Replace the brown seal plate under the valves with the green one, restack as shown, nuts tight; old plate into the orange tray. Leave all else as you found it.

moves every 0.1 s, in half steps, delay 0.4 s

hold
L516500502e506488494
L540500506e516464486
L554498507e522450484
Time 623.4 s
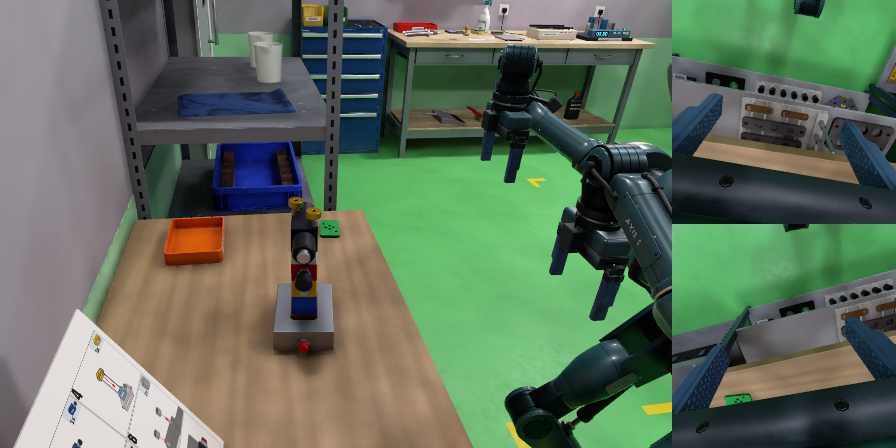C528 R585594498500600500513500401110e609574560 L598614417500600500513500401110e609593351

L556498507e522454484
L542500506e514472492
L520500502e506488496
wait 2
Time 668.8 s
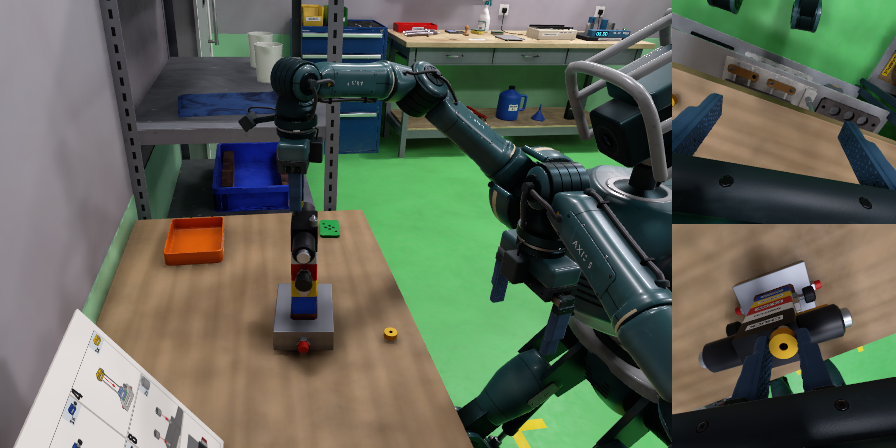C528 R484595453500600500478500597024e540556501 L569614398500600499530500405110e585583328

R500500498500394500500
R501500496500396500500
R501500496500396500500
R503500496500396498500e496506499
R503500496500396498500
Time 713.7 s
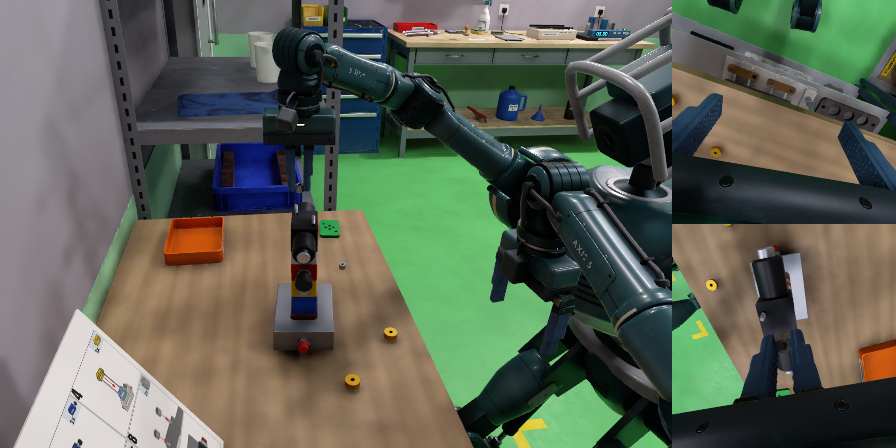C528 R487583440500600500401500489014e538558485 L569614398500600499530499405110e585583328

R520582426500486500500
R517586432500486500500
R516590438498486502500e492530472
R515594444498486502500
R514596450498486500500
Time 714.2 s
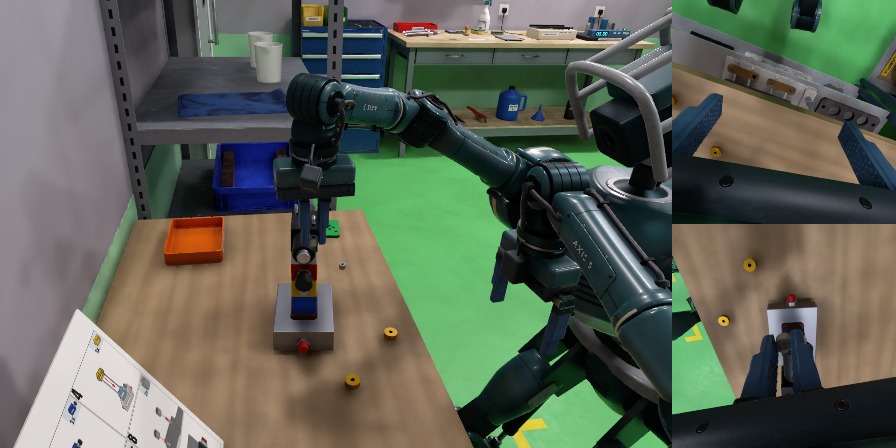C528 R493598416500600500403500477014e536565473 L569614398500600499530499405110e585583328

R514598454500486500500
R513602460500486500500
R510604465500486500500
R507604473498488500500
R505598483498490500500
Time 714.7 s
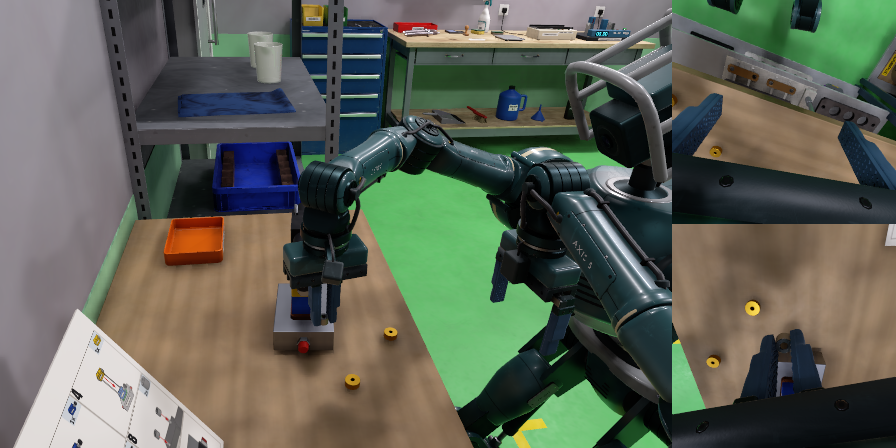C528 R498626400500600500407500463014e534576465 L569614398500600499530499405110e585583328

R504584490500492500500
R503560496500494500500
R500534498
R500514502
R500506500
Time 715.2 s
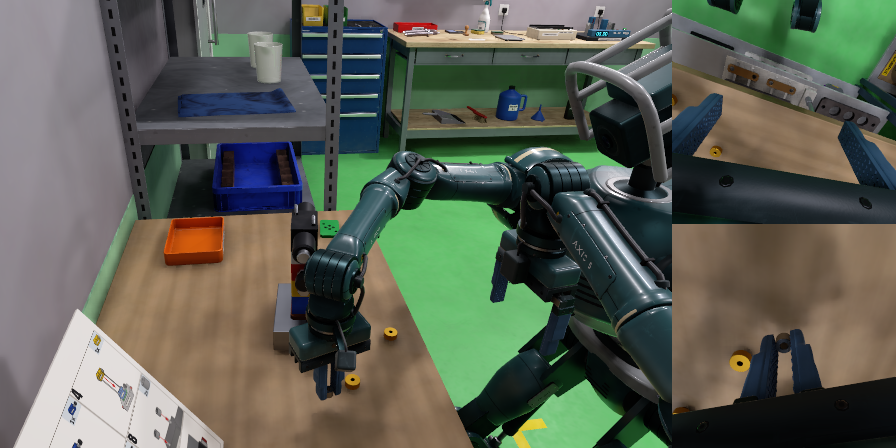C528 R500653393500600500412500453014e532589460 L569614398500600499530500405110e585583328

hold
hold
R500504500
R500500500500500500516
hold
hold
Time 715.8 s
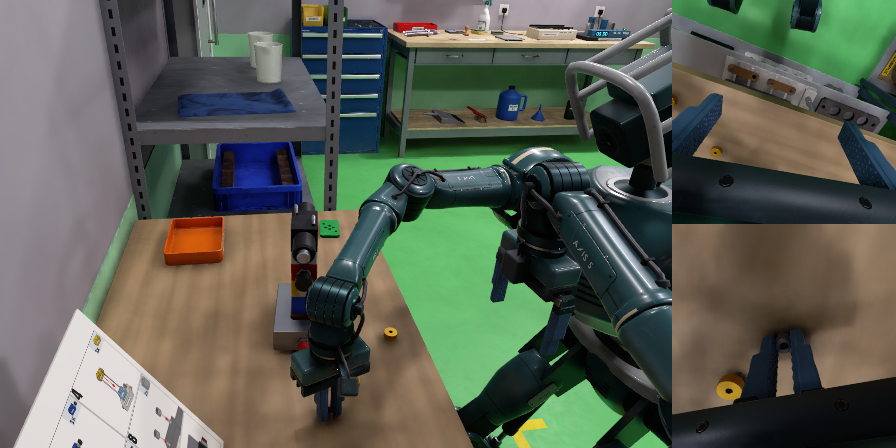C528 R500656393500600500412500452014e532592460 L570614398500600499530500405110e585583328

hold
R498494502
R498468502498502500500
R500436502496504497500
R501414506491508494500
R498402514487512494500e497446540
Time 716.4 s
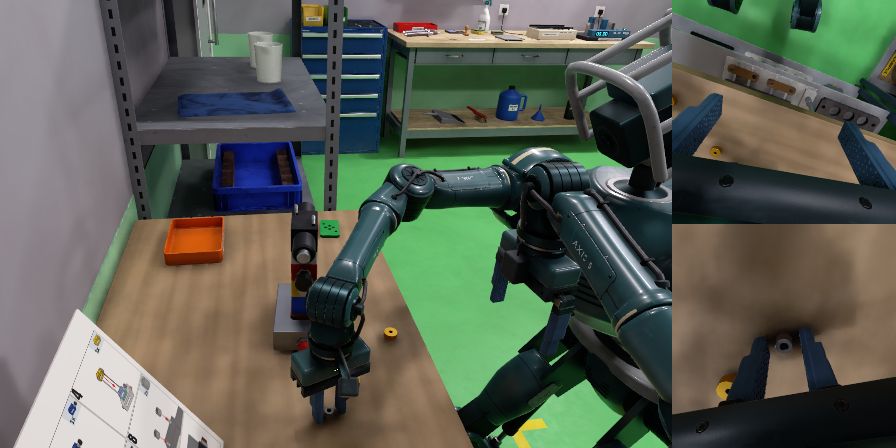C528 R500656393500600500412500452030e532591460 L569614398500600500530500405110e585583328

R496398524485514493500
R495398530483514493538
R494404536483514491500
R491404541483514493500
R490408547483514493500
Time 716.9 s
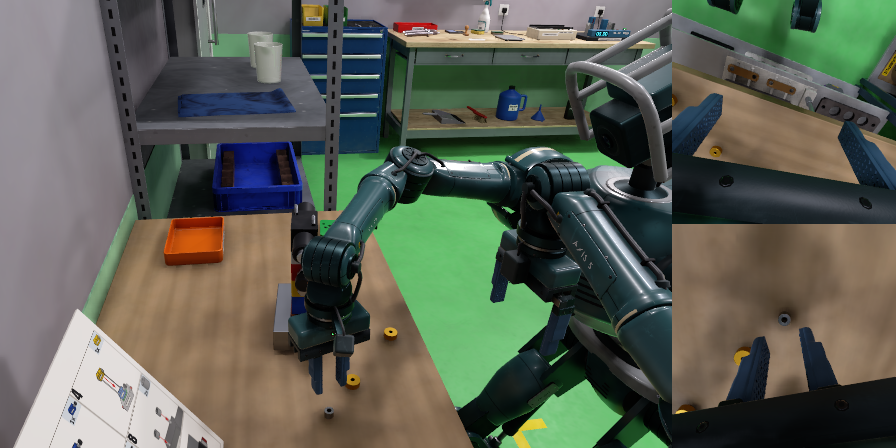C528 R499634396503599490408499460030e531580468 L569614398500600500530500405110e585583328

R489412555483514493500
R487418563483514493500
R486426569483512495500
R485438579483512495500
R484448586483514495500e513492589
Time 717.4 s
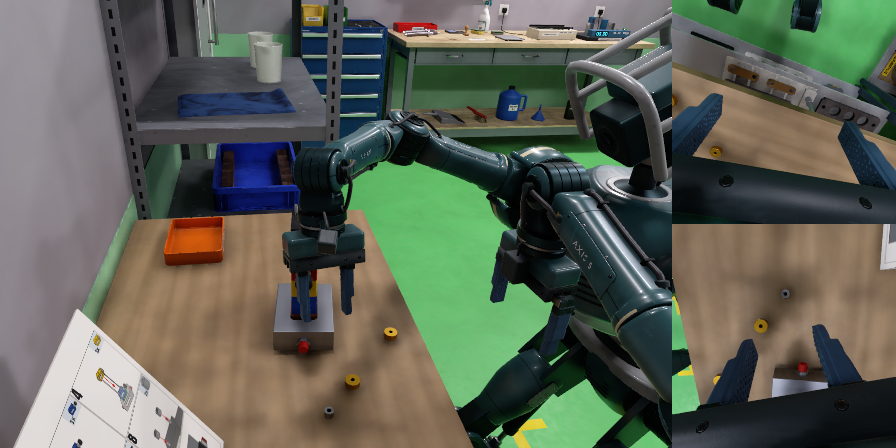C528 R497611406507597475404500471062e531571485 L569614398500600500530500405110e585583328

R481462592482514497500
R480472596482514497500
R480482598484514497500
R482486596484512497500
R483488590484512497500
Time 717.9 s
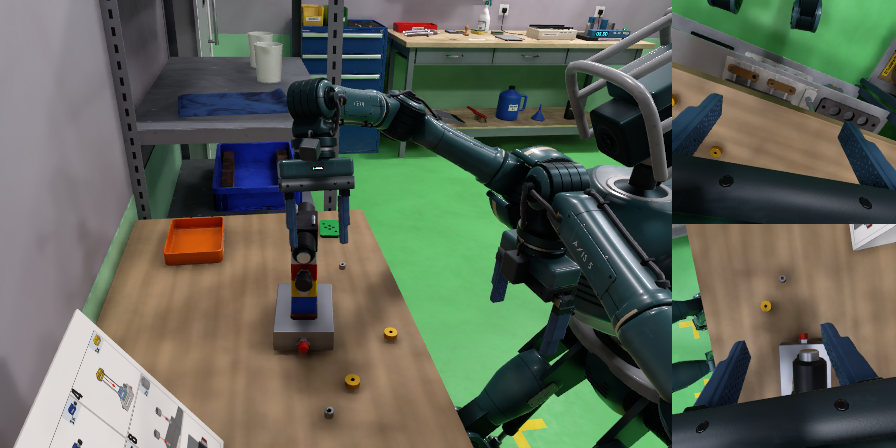C528 R493593429506590457401499484068e533568509 L569614398500600500530500405110e585583328

R483492576486510498500
R490496545
R497500516498502500500
R500500500
hold
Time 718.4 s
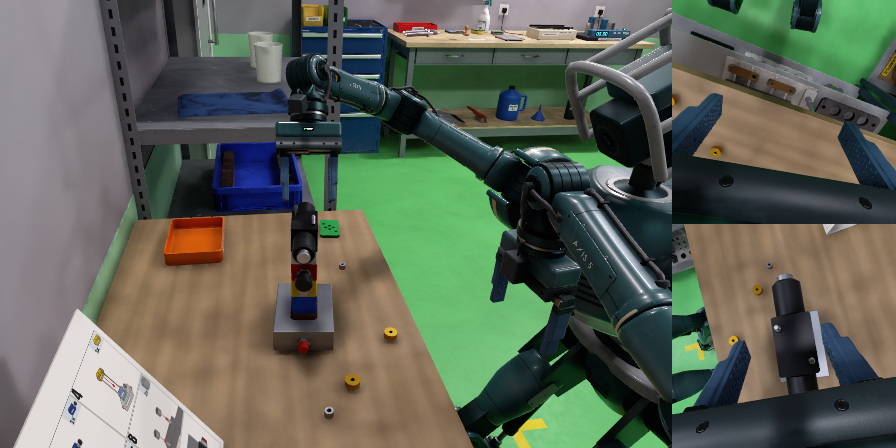C528 R488589454502582443400500496068e539575529 L569614398500600500530500405110e585583328

hold
hold
R498526486e502502502
R498554473
R500570465
R501568468
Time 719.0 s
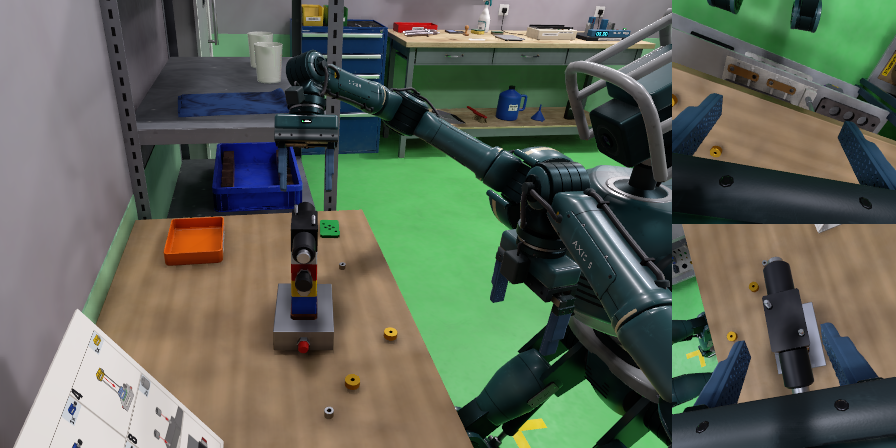C528 R488589456502582442400500497068e539575531 L569614398500600499530500405110e585583328

R500554474
R501534484
R501516492
hold
hold
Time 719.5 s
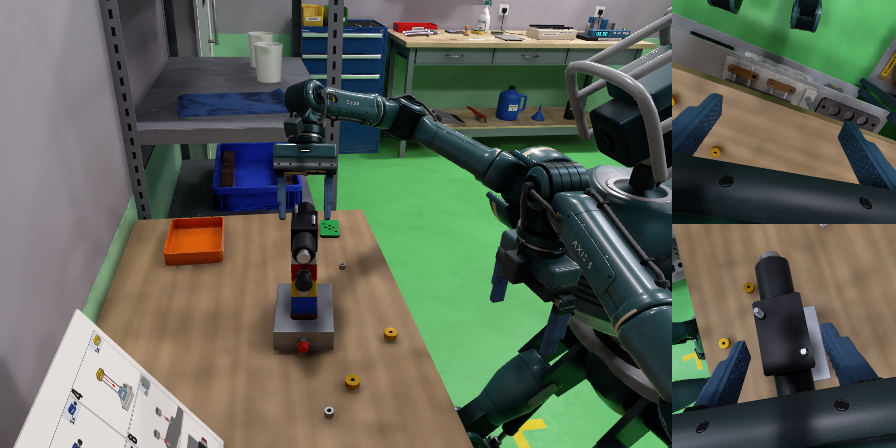C528 R487604448502582443400500497068e537580531 L569614398500600499530500405110e585583328

R500500500500500500460
R500500500500500500460
R500500500500500500460
R500500500500500500460
R500500500500500500460
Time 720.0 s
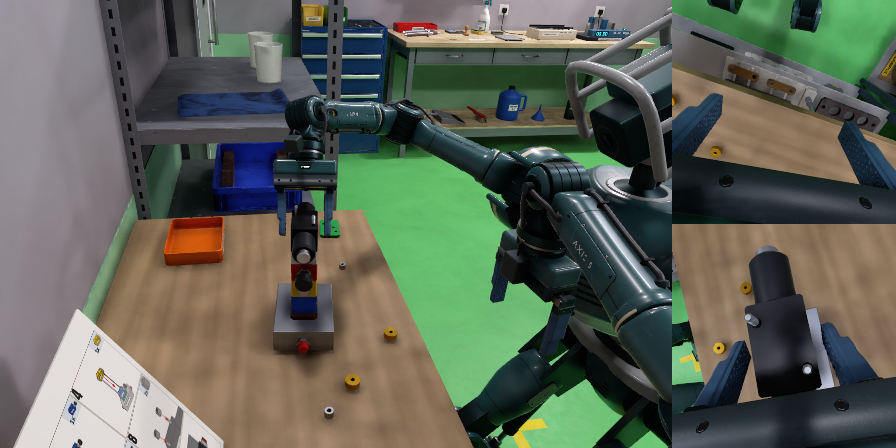C528 R487606447502582443400500497062e537581531 L569614398500600499530500405110e585583328

R500500500500500500490
R500500500500500500490
R500500500500500500490
hold
hold
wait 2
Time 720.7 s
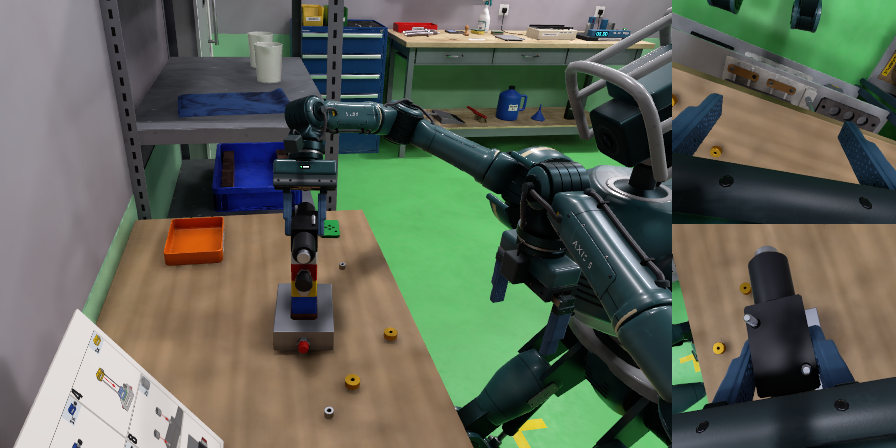C528 R487606447502582443400500497046e537581530 L569614398500600499530500405110e585583328

R500484500
R500464500
R500434500
R500404498
R500400500
R500408502e505462481
R500436502e506474489
Re505488497
hold
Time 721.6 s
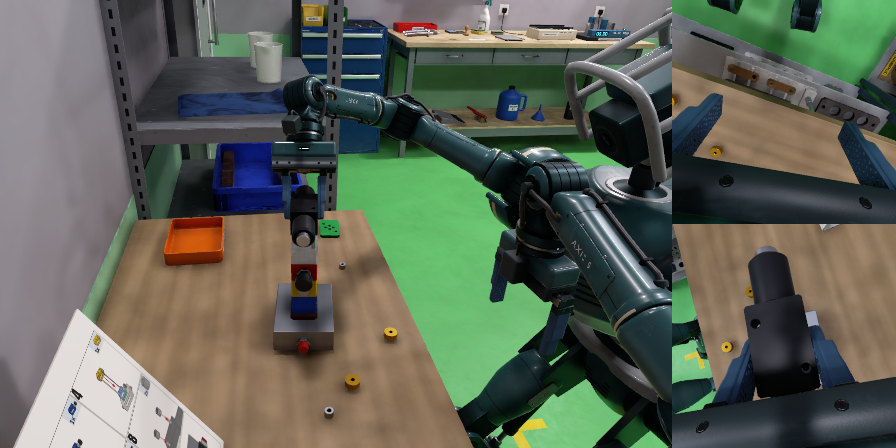C528 R487592447503583444400501496046e537575526 L569614398500600499530499405110e585583328

hold
hold
hold
R504486501
R506484501
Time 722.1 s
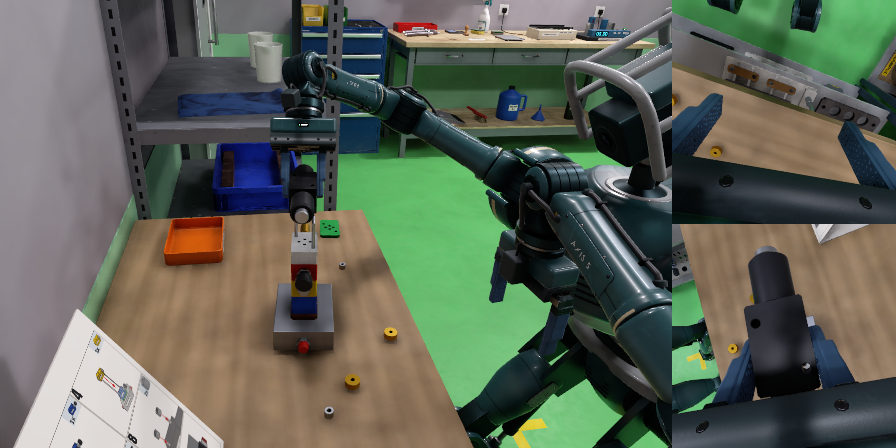C528 R487588447502582443400500497046e537572525 L569614398500600499530499405110e585583328

hold
hold
hold
R531490521
R560492540
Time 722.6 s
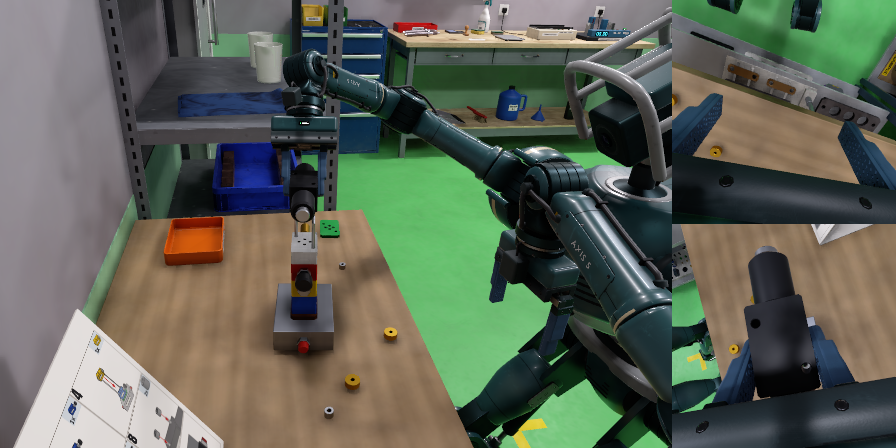C528 R487587447502582443400500497046e537572525 L569614398500600499530499405110e585583328

R582498556
R583512559e551526584
R574538553e550536577
R562562543e546544566
R549580535e539548555
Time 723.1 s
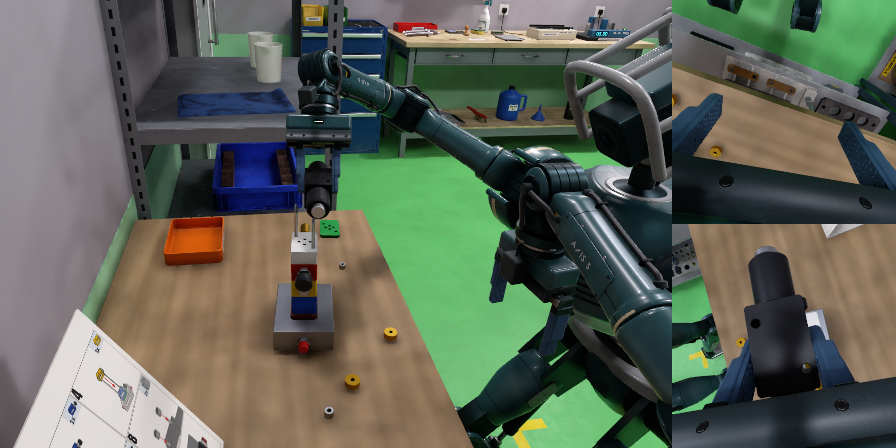C528 R500588455502582443400500497046e542575535 L569614398500600500530500405110e585583328

R536590526e537548547
R527592521e532544538
R524596516e529542531
R520594513498500500500e528532525
R518594513
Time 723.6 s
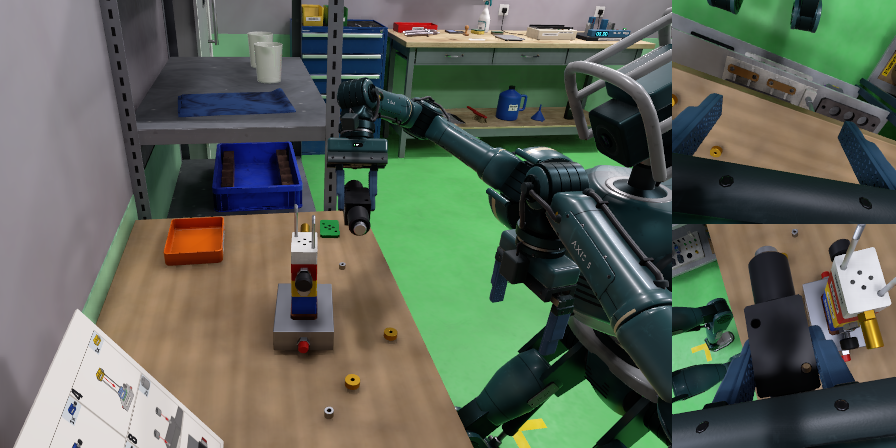C528 R512607464501582443400500497046e554586552 L569614398500600500530500405110e585583328

R514594511
R511592508498498500500
R507584505
R505566505
R504542503
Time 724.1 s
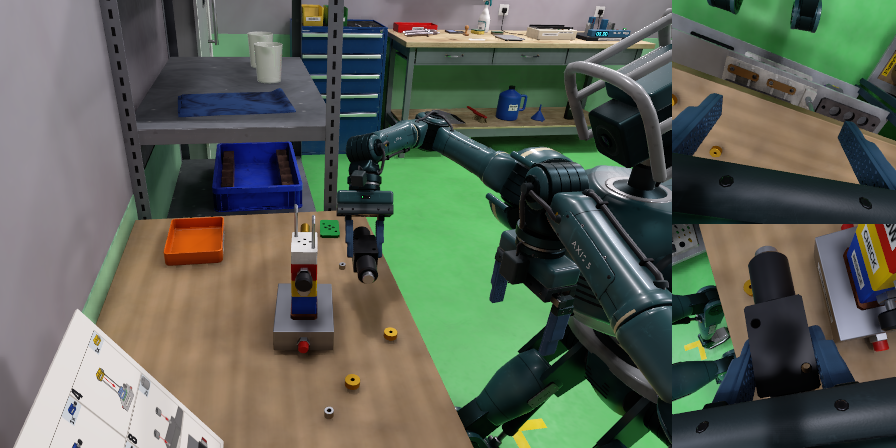C528 R516635467501582443400500497046e560595558 L569614398500600499530499405110e585583328

R502522502
R500504502
hold
hold
R502498498500500500522
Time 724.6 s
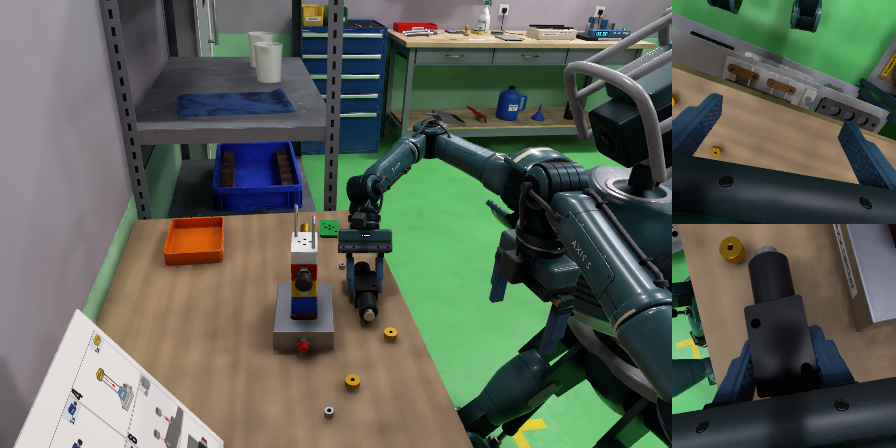C528 R517654467502582443400500496046e561599559 L569614398500600499530499405110e585583328

hold
hold
hold
hold
hold
hold
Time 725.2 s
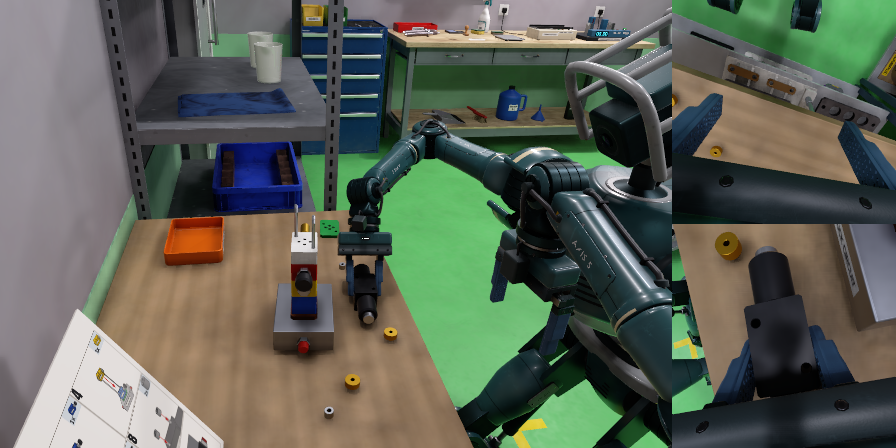C528 R517654467502582443400500496046e560599559 L569614398500600499530499405110e585583328

hold
hold
hold
R501486506
R500460514498500500500
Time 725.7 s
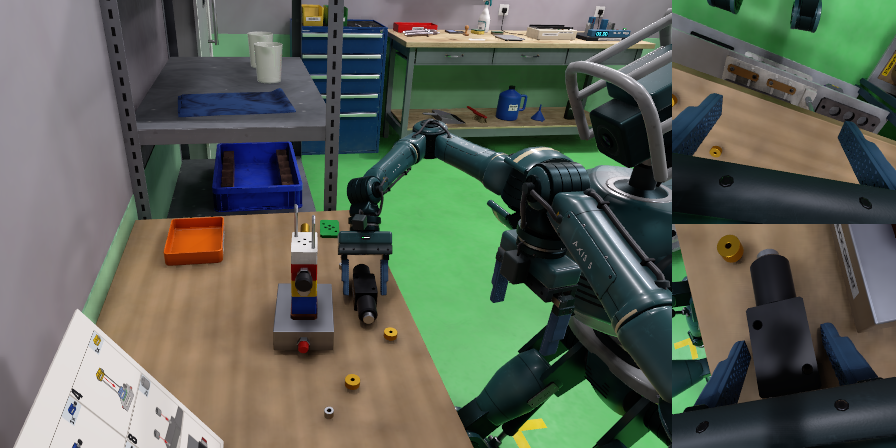C528 R517653467502582443400500496068e561599559 L569614398500600499530500405110e585583328

R499432516492500499500
R500412510486502500500
R498402502482500499500
R490400496482500499500
R481398491482500499500
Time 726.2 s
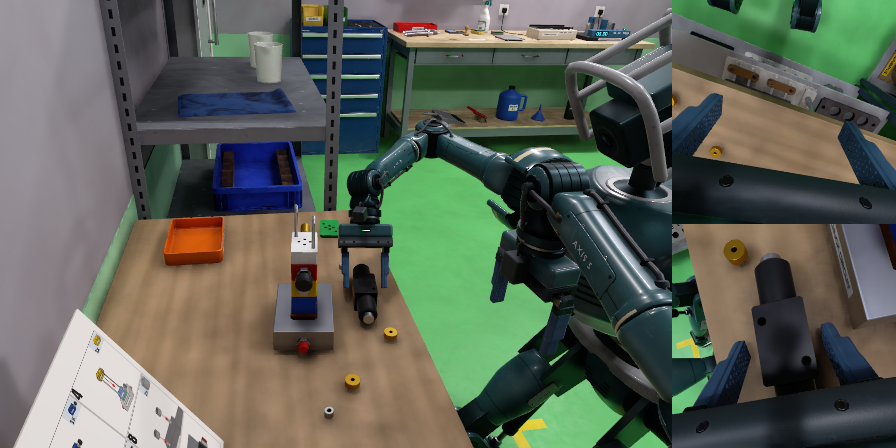C528 R517646469502580440400500496068e564599560 L569614398500600500530500405110e585583328

R472402485480500499500e484480489
R459408481480500499500e471474481
R444418481480500499500e465470476
R429430476480500501500e457472468
R417446474480500501500e450478461
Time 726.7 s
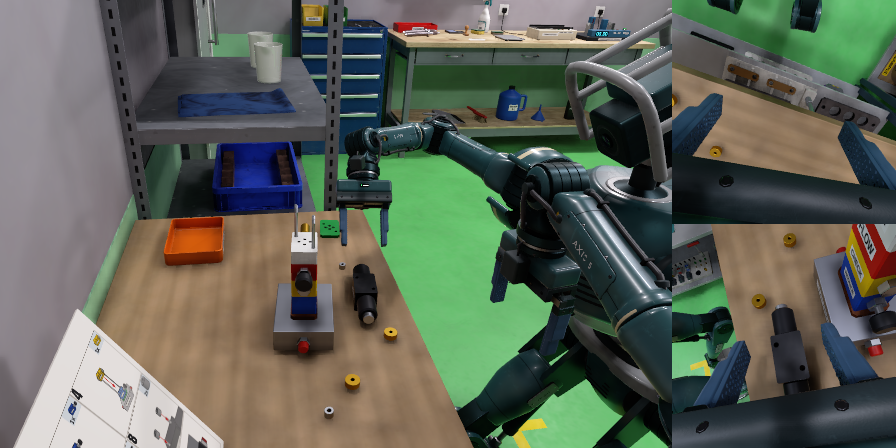C528 R514619468502569427400500497068e564596561 L569614398500600499530500405110e585583328

R413464473482500499500e446488457
R419480476484500499500e452494458
R440492484488502500500
R471496493494502501500
hold
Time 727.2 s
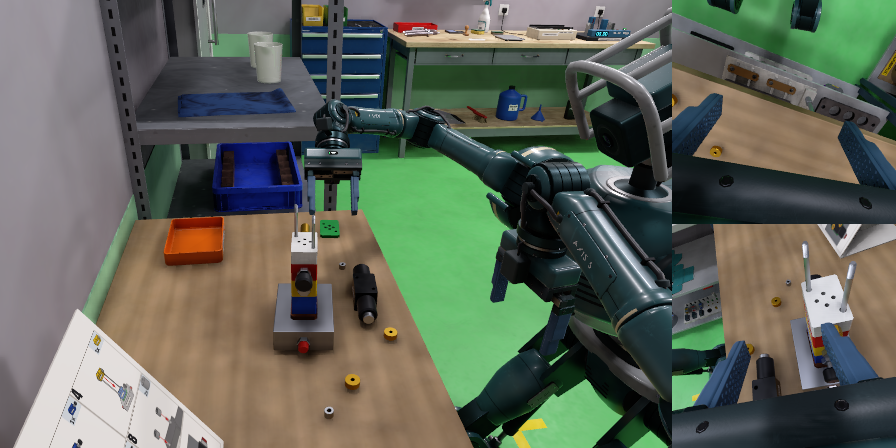C528 R493601461503554416400500496068e552590551 L569614398500600499530499405110e585583328

R500500500
hold
hold
hold
R498502502
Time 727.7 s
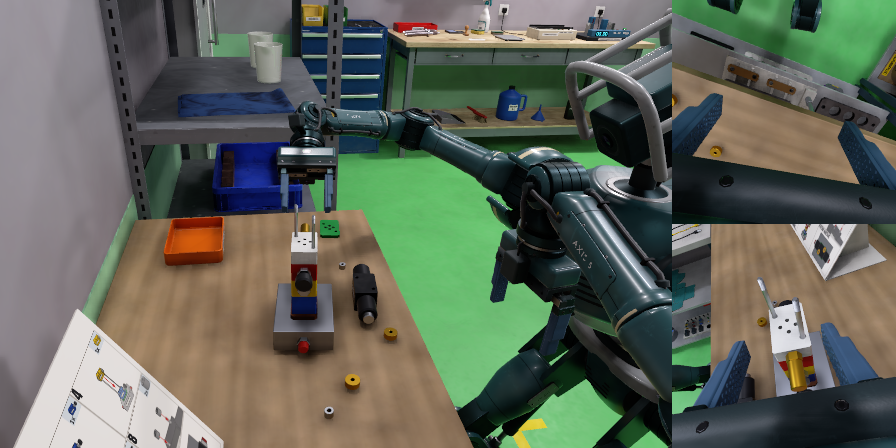C528 R487600460503550413400500497068e547590547 L569614398500600499530500405110e585583328

R496504501
hold
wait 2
R501518480
R503538460
R503550448
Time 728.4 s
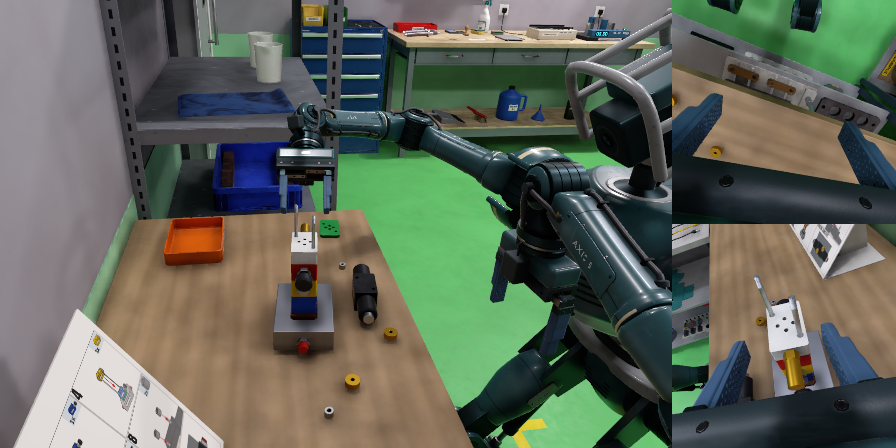C528 R487601460503550413400500497068e547590547 L569614398500600499530500405110e585583328

R502546450
R503538458
R503526472
R500512488
R501504496
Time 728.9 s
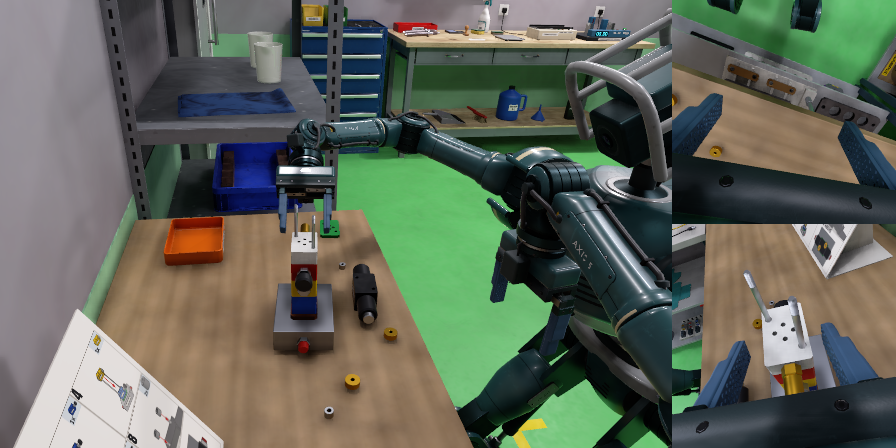C528 R487610450503550414400500497068e544592544 L569614398500600499530500405110e585583328

hold
R500500500500500500460
R500500500500500500460
R500500500500500500460
R500500500500500500460
R500500500500500500460
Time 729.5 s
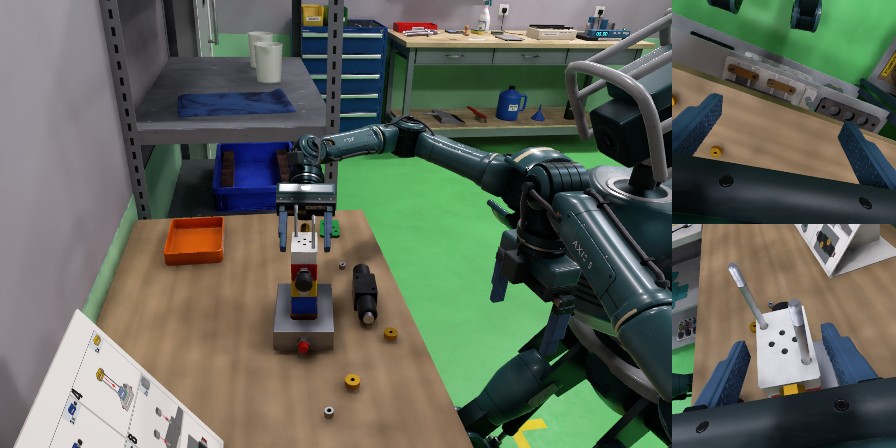C528 R487613446503550414400500497068e543593543 L569614398500600499530500405110e585583328

R502500500500500500490
R502500500500500500490
R502500500500500500490
hold
hold
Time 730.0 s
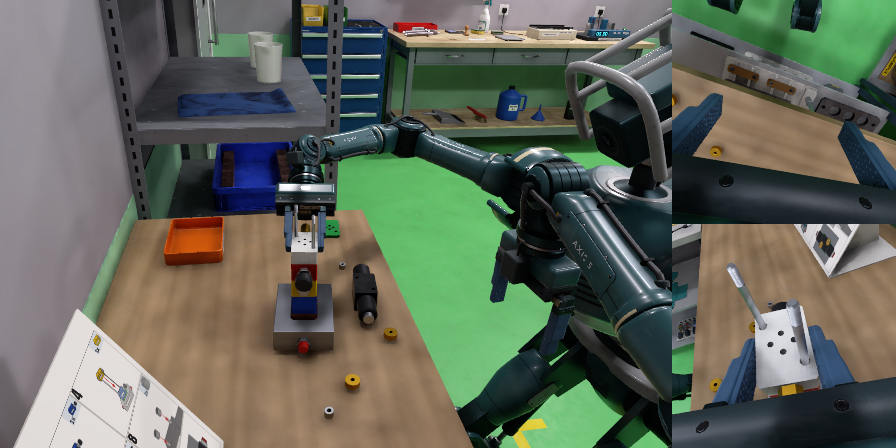C528 R487613446502550413400500497046e543593543 L569614398500600500530500405110e585583328

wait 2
R502486500
R500470500
R500442500
R500424500
R500416502e498466489
R500414500498500500500e498464488
R500426500e498470488
R500442500
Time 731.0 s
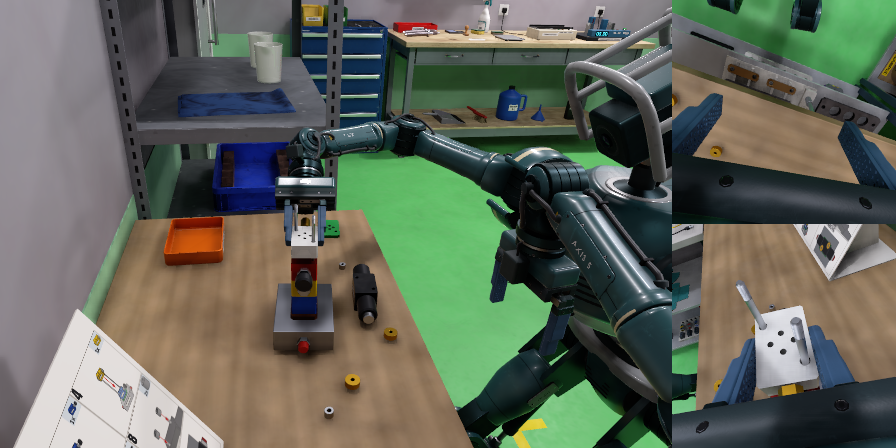C528 R487604446503551414400500497046e542590542 L569614398500600499530500405110e585583328

R500466500
R500486500
hold
hold
R500496538
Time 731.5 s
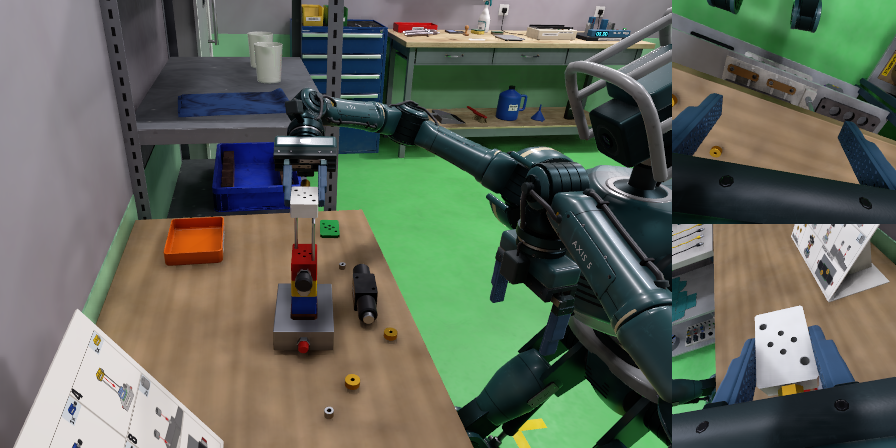C528 R487588446503550413400500497046e542583539 L569614398500600499530499405110e585583328

R499494577
R497498603
R499506605
R498532595
R498558583
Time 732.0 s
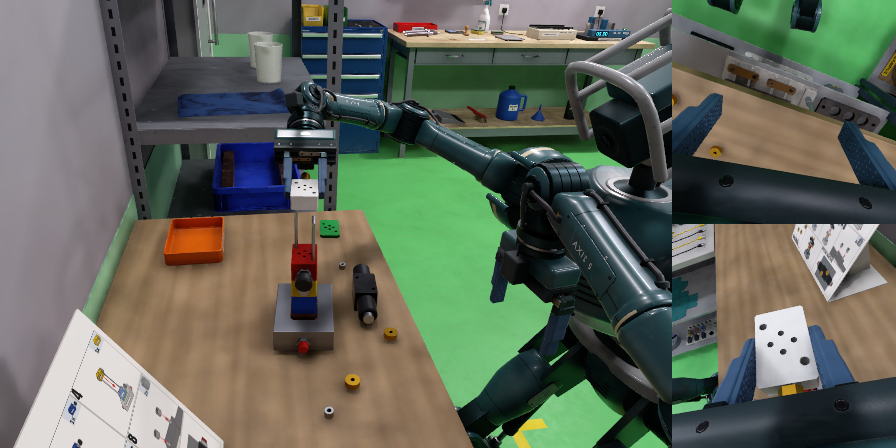C528 R487588454503550413400500497046e544584542 L569614398500600500530500405110e585583328

R500584563e527530531
R502598547e526526527
R502604535
R501606529
R502610523
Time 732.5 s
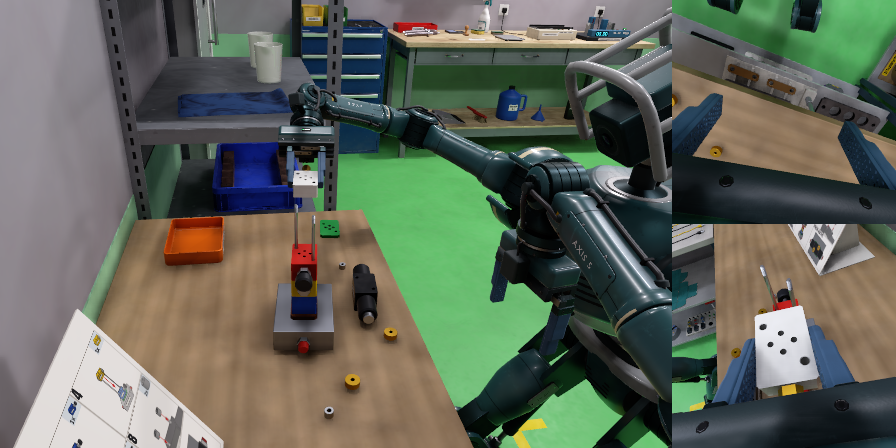C528 R486599477503550413400500497046e552592552 L569614398500600500530500405110e585583328

R503608517
R502608514
R500608510
R501598506
R503584505e487514492
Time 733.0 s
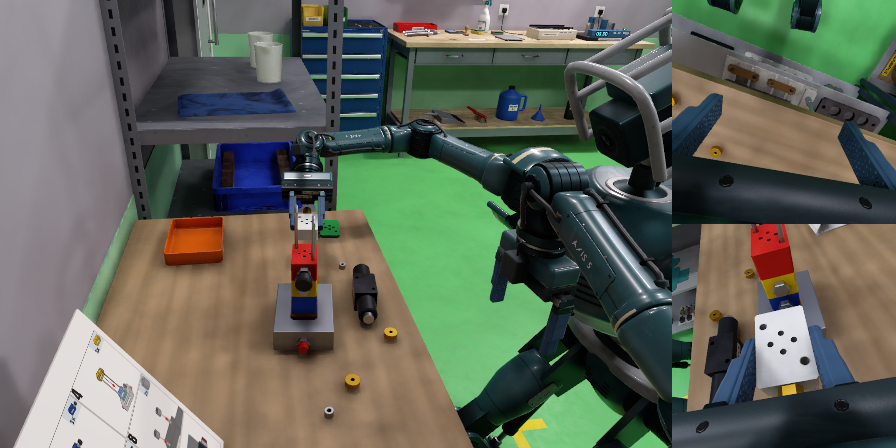C528 R487629484503550413400500497046e556600556 L569614398500600500530500405110e585583328

R502558502
R500534500
R502514500
hold
R502508502
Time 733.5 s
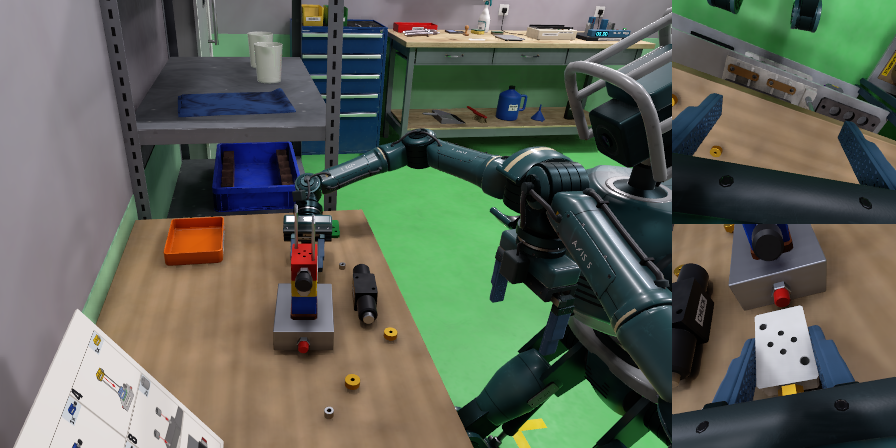C528 R486653486503550413400500497046e554605554 L569614398500600499530499405110e585583328

hold
hold
R502504502
R502502500500500498522
hold
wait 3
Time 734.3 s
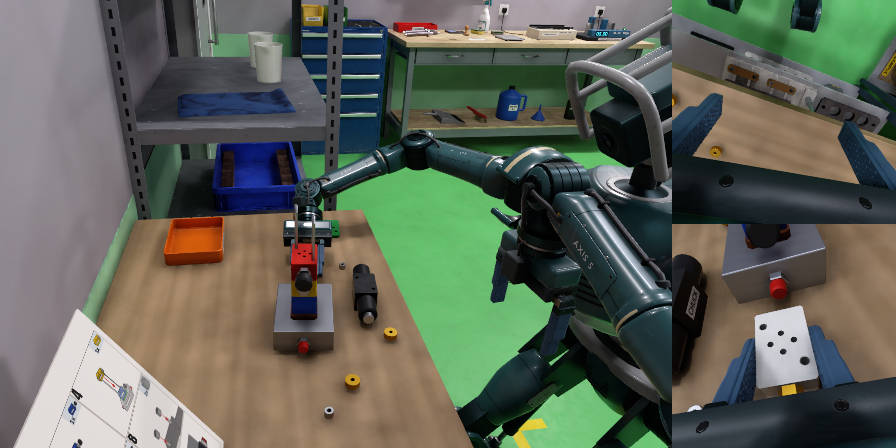C528 R486654485502550413400500497048e554605554 L569614398500600499530500405110e585583328

hold
R499496504
R500474512
R499448520
R498424514
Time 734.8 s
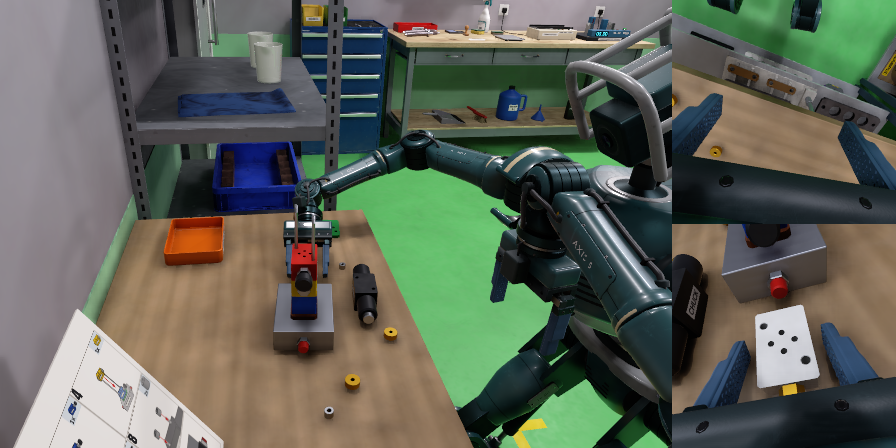C528 R487654485503550413400500497068e554605554 L569614398500600499530500405110e585583328

R498410498
R500406476
R501410458
R501418443
R501424435e482476485
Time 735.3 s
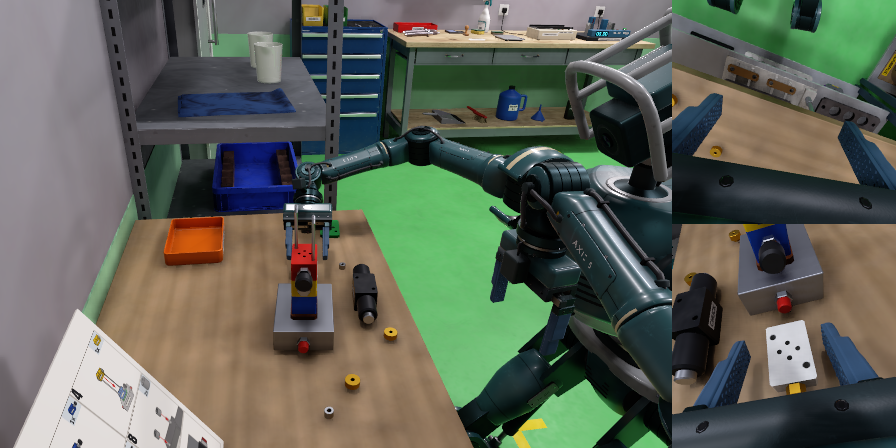C528 R486639488503550413400500497068e556602556 L569614398500600499530500405110e585583328

R500430427e473472477
R501436421500500502500
R500450425
R500464437
R500482464
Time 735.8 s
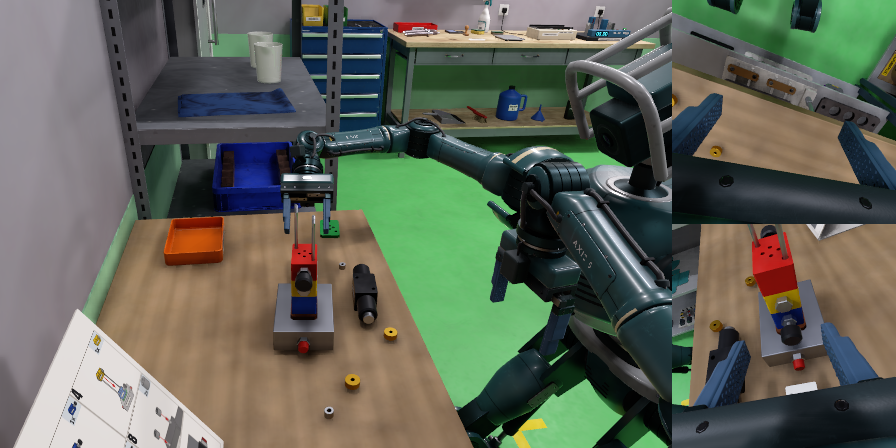C528 R487616471503550413400500497068e553596553 L569614398500600499530499405110e585583328

hold
R500498500
hold
R500504498
R501520480
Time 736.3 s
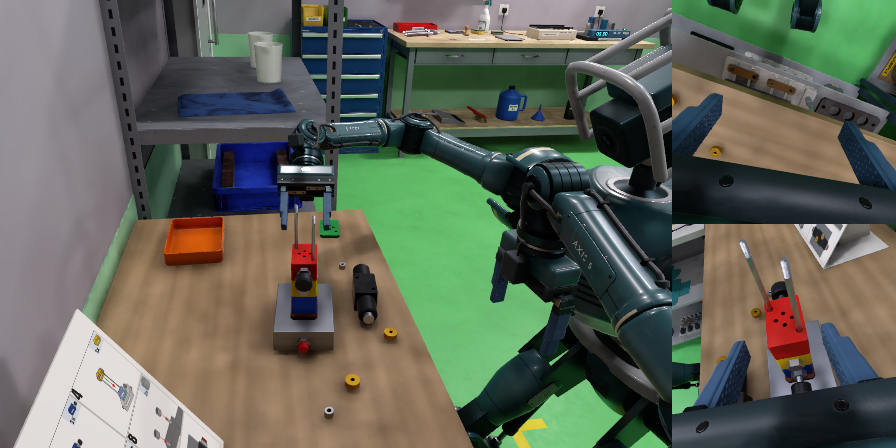C528 R487610460502550413400500497068e548593548 L569614398500600499530500405110e585583328

R501538460
R502548450500498500500
R502548450
R501538458
R501526472
R500512488
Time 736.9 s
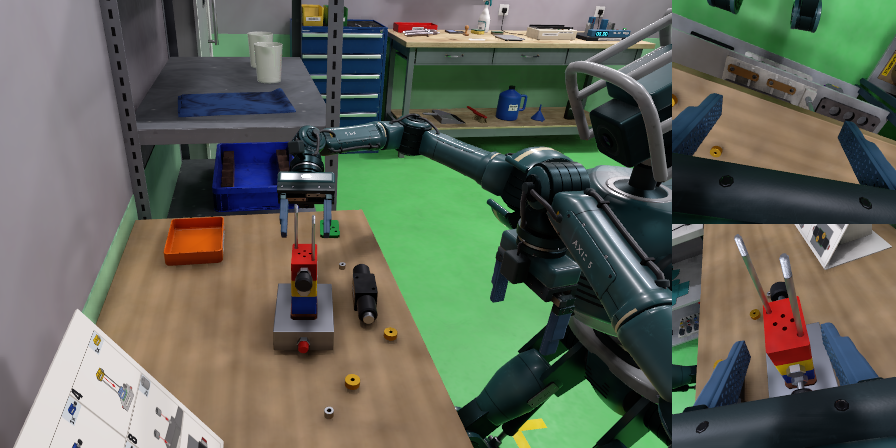C528 R487615454503550413400500497068e545594546 L569614398500600499530500405110e585583328

R501504496
hold
R502500500500500498460
R500500500500500498460
R500498500500500500460
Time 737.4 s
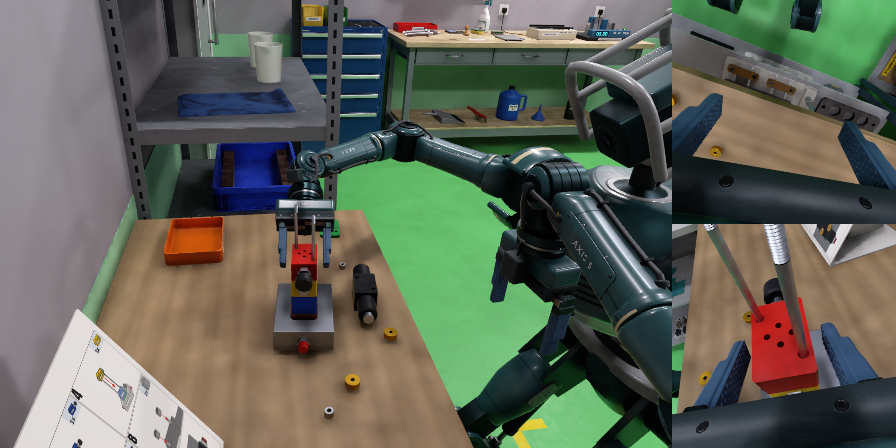C528 R487622446503550413400500496068e543596543 L569614398500600499530500405110e585583328

R500498500500500500460e498492498
R500500500500500500460
R500500500500500500490
R500500500500500500490
R500500500500500500490
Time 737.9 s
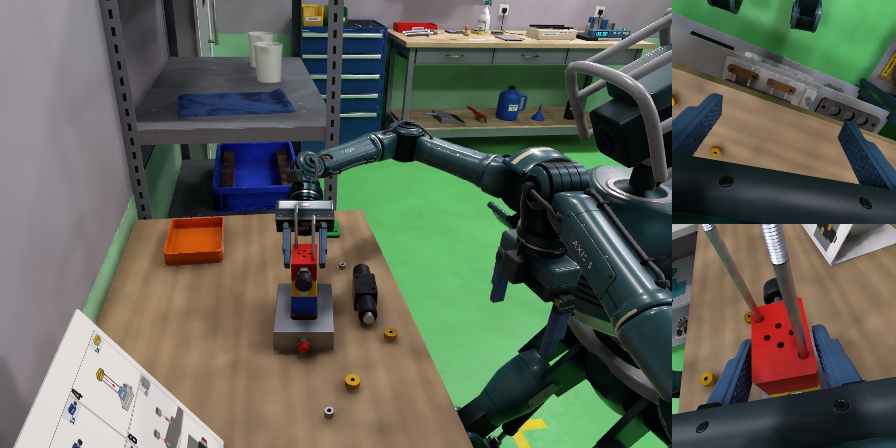C528 R487622446503550413400500496046e543595543 L569614398500600499530500405110e585583328

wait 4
R500480500
R500456500
R500420500
R500398500
R500390502
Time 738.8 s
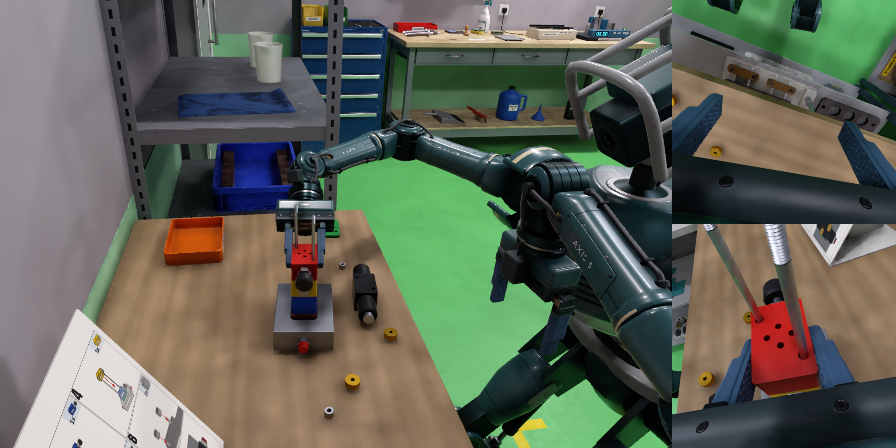C528 R487622446503551414400500496046e543595543 L569614398500600500530500405110e585583328

R500392502e498460488
R498402502e498462486
R500418500e498468486
R500452500
R500480500
